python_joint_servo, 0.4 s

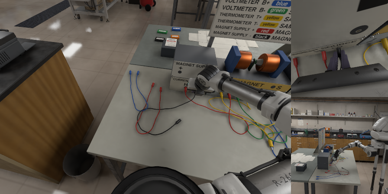R joints 67 100 -105 107 73 -51 49, 817 -134 45, 50 -1 -87, 0 -100 1, 12. Torso joints 605. Base. Head 12 49. Camera 247 16 594, 65 14 -75, 21 -98 0
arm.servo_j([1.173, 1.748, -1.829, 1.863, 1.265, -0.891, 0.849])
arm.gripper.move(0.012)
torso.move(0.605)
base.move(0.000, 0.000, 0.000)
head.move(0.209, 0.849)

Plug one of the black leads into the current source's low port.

arm.servo_j([1.176, 1.750, -1.828, 1.868, 1.261, -0.890, 0.853])
arm.gripper.move(0.022)
head.move(0.211, 0.847)
